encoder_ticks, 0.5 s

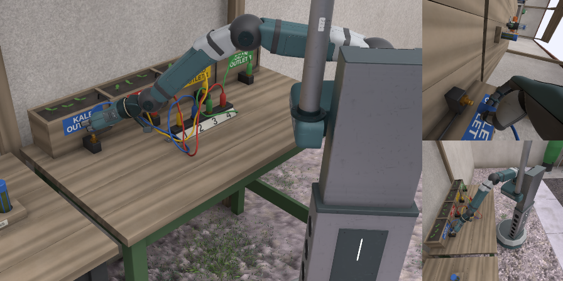R joints -85 75 60 -22 -69, 161 811 956, 62 59 -51, -68 73 2, 14, tips 19 30 124, 21 58 125, 5 60 124. Torso joints 767. Base. Camera -1222 367 1783, 85 4 -53, 5 -100 1
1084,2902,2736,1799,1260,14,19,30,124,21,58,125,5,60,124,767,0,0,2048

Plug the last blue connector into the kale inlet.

1083,2932,2712,1794,1260,0,22,72,102,19,32,111,5,47,118,767,0,0,2048
